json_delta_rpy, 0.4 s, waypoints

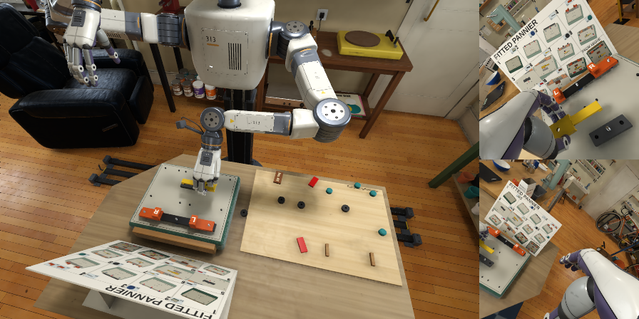R 408 -265 451, 0 0 -100, 100 0 0, 96, tips 15 -12 123, 21 106 124, 4 106 125, -13 107 122, -28 104 102. L 527 17 147, 2 -3 -100, -100 1 -2, 26, tips 15 -27 124, 24 -68 125, 7 -68 124, -10 -43 56, -22 -42 51. Base. Camera 889 216 772, -61 -13 -78, -21 98 -1

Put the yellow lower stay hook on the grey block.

{"right": {"position": {"x": -0.2, "y": -0.1, "z": -0.3}, "rotation": {"roll": 0.1, "pitch": 0.0, "yaw": 0.0}}, "left": {"position": {"x": -24.1, "y": -71.8, "z": -29.5}, "rotation": {"roll": -0.7, "pitch": -0.3, "yaw": 0.3}, "grip": 0.12, "thumb": {"thumb_x": 1.8, "thumb_y": -19.5, "thumb_z": -6.5}, "index": {"index_x": -1.3, "index_y": 9.8, "index_z": -2.4}, "middle": {"middle_x": -0.6, "middle_y": 8.7, "middle_z": -3.1}, "ring": {"ring_x": -0.1, "ring_y": -0.3, "ring_z": -0.2}, "little": {"little_x": 0.6, "little_y": 0.9, "little_z": 0.7}}, "base": {"forward": 0.0, "left": -0.1, "turn_left": 0.0}}
